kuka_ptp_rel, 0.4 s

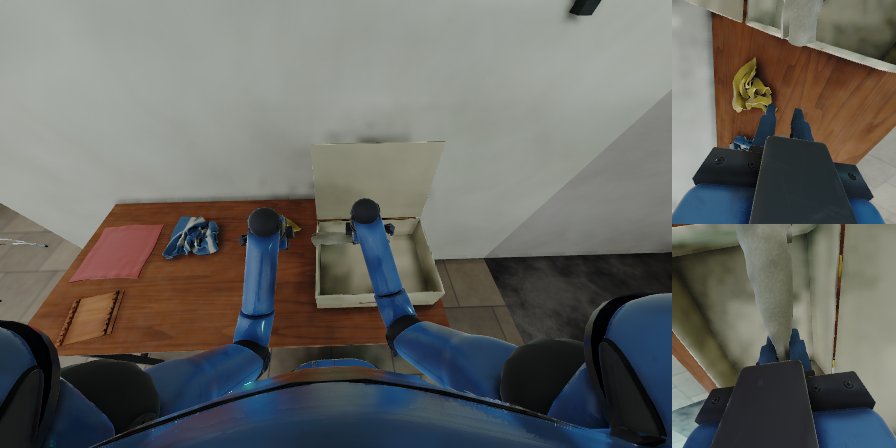R joints -17 15 107 -5 -106 -75, 542 -97 232, 27 0 -96, 96 -1 27, 19. L joints -10 9 121 -3 -108 -77, 517 152 270, 37 -1 -93, -93 -8 -37, 25. Torso joints 790. Base. Camera 105 -3 907, 60 -2 -80, -4 -100 0

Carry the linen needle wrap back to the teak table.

R: PTP_REL {A1 0.09, A2 0.01, A3 -0.04, A4 0.06, A5 0.04, A6 -0.06}
R: GRIP(9.8)
L: PTP_REL {A1 -0.09, A2 0.05, A3 -0.08, A4 -0.06, A5 0.00, A6 0.05}
SET_base({forward -0.4, left 14.3, turn_left -0.09})
